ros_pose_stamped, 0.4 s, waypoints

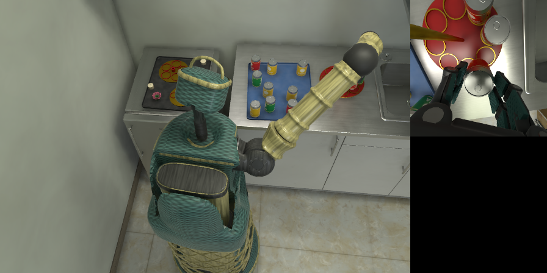R 709 -636 148, -1 1 -100, -40 -91 0, 51. Base. Camera -691 -262 1602, 52 18 -83, 21 -98 -8
pose: {position: {x: 0.7090, y: -0.6360, z: 0.1477}, orientation: {x: -0.978, y: 0.206, z: 0.004, w: 0.003}}
gripper: {position: 0.0511}
base: {forward: 0.0000, left: 0.0000, turn_left: 0.000}

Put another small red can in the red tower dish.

pose: {position: {x: 0.7286, y: -0.6589, z: 0.1151}, orientation: {x: -0.974, y: 0.226, z: 0.001, w: -0.002}}
gripper: {position: 0.0415}
